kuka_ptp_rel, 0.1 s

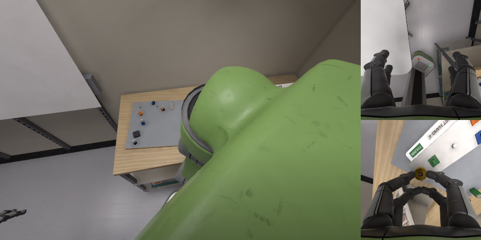R joints 91 -10 63 58 121 146 51, 70 -623 117, 0 0 -100, 94 -35 0, 20, tips 18 -18 146, 18 18 146, -18 5 141, -18 -4 141. L joints 16 -3 77 43 110 160 -145, 515 322 202, 0 0 -100, 52 -85 0, 126, tips 18 74 147, 18 -74 147, -18 -74 147, -18 74 147. Torso joints 801. Base. Head -56 55. Camera 72 -61 777, 32 -47 -82, -83 -56 0

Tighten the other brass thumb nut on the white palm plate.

R: PTP_REL {A1 0.20, A2 -0.03, A3 -0.60, A4 0.97, A5 -0.18, A6 0.36, A7 2.61}
R: GRIP(4.9)
